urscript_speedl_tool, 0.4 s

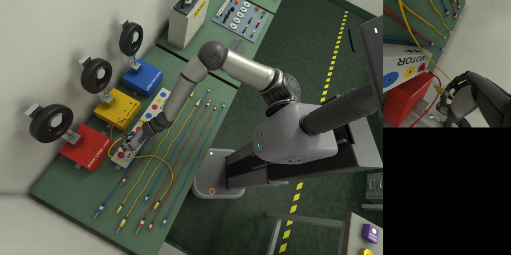R -159 752 215, -89 43 15, -17 -1 -98, 3, tips 16 28 90, 16 48 91, 6 38 53, -8 36 48. Base. Camera 891, 16 92 36, 99 -17 0

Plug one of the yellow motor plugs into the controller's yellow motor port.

speedl(in_tool([0.075, 0.000, 0.037, 0.00, -0.06, -0.03]), a=5)
rq_move(255)
set_thumb([0.000, 0.000, 0.000])
set_index([0.000, 0.000, 0.000])
set_middle([0.000, 0.000, 0.000])
set_ring([0.000, 0.000, 0.000])
set_base([0.000, 0.000, 0.000])
